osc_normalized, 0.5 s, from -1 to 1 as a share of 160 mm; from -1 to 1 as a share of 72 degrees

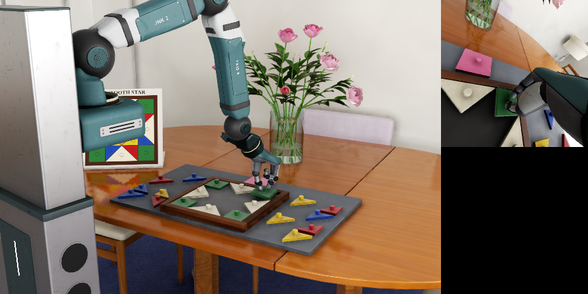R 572 -99 762, 2 9 -100, 94 -35 -1, 3, tips 15 34 124, 16 59 125, 7 44 64. Base. Camera -628 -1034 1338, 70 65 -29, 68 -73 -1

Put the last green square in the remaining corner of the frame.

[0.009, 0.016, -0.072, 0.005, -0.005, -0.007, 1.00, 0.000, 0.000, 0.000, 0.000, 0.000, 0.000, 0.000, 0.000, 0.000, 0.000, 0.000, 0.000]
